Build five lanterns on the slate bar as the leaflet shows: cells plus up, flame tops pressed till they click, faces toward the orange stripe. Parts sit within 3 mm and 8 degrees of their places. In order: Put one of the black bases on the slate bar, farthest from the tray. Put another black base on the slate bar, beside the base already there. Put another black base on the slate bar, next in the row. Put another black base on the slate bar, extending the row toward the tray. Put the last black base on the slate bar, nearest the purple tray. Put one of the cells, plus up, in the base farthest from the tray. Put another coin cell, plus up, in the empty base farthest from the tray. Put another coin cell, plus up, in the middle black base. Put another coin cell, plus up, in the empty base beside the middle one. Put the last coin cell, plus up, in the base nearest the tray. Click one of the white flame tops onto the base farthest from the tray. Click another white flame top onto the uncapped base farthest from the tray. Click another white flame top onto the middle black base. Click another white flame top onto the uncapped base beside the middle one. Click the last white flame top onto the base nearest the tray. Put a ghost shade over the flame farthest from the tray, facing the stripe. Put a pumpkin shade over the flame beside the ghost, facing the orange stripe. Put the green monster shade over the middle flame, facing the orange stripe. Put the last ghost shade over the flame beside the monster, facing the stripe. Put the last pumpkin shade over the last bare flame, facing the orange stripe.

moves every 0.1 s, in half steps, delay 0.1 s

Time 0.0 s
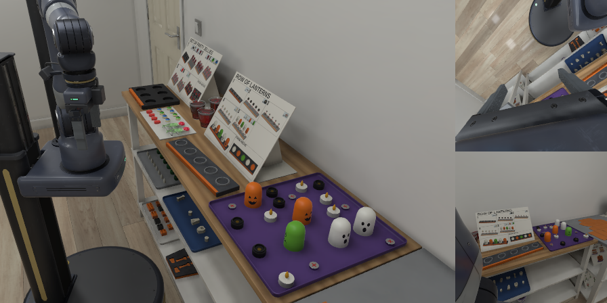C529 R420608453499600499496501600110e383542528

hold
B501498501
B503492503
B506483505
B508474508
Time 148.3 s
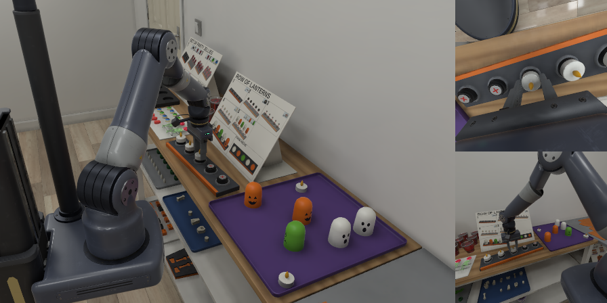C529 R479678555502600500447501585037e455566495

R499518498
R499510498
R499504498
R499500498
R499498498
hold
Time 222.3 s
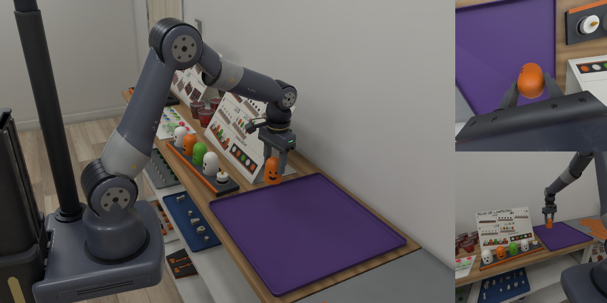C529 R534652497501600499452501588051e470553459

R424498550500562500500
R424500550500562500500
R424502549503562501500
R424504549503560501500
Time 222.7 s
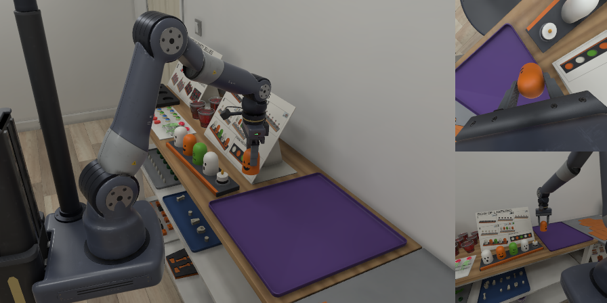C529 R519652507501600499490501600051e464551461

R424506550500548500500
R430510548500534500500
R442512537501518502500
R460512524503506501500
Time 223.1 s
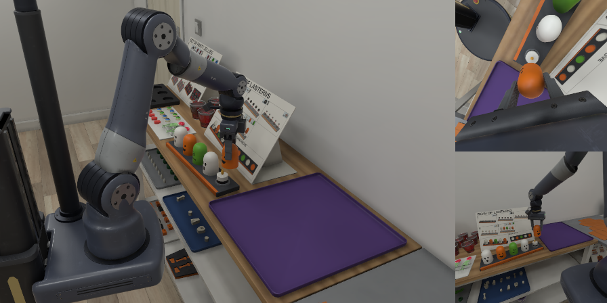C529 R504654518501600499522501597051e458550465

R478514513
R487512506500500500500
R494510501
R497508499
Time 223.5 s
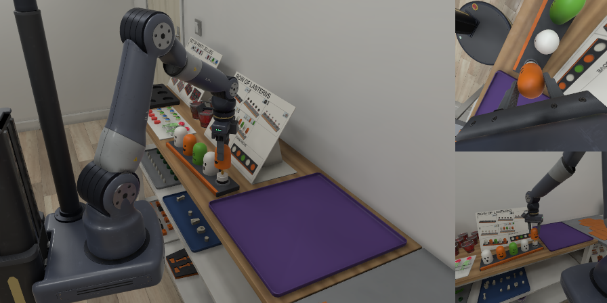C529 R499657521501600500523500597051e457550467

hold
R501500497
hold
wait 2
R501512497
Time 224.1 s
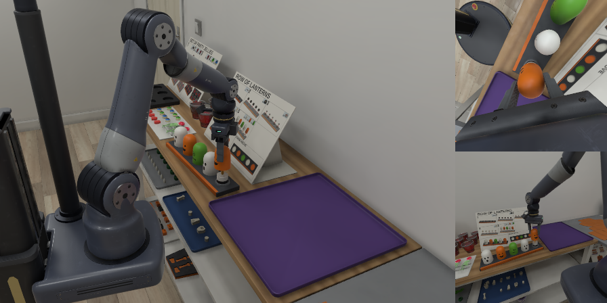C529 R499658521501600500523500597051e457550467

R501528497
R501544497
R501550497
R499548498
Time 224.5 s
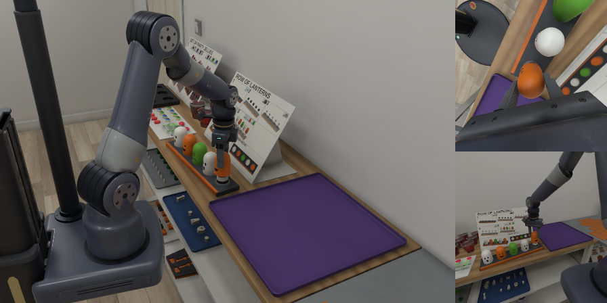C529 R500665521501600499523500597051e459552470

R499540498
R499528498
R499516498
R499506498
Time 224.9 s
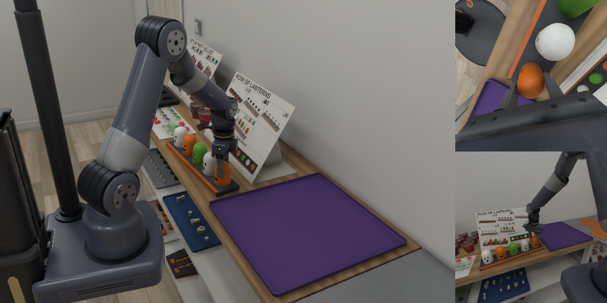C529 R500673521501600500523500597051e462555474

hold
hold
R499500498500500500510
hold
hold
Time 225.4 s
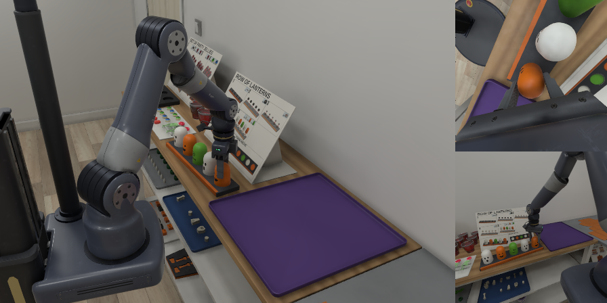C529 R500674521501600499523500597056e463556475

hold
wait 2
R501482497
R499462498
R497440499500492500500
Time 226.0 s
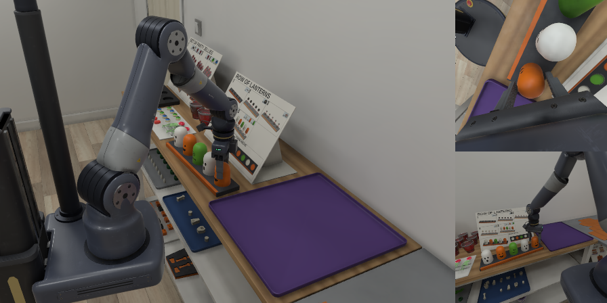C529 R500673521501600499523500597061e462555474

R496426500500482500529
R492420502502472499500
R486422503500466500500
R476424505500464500500
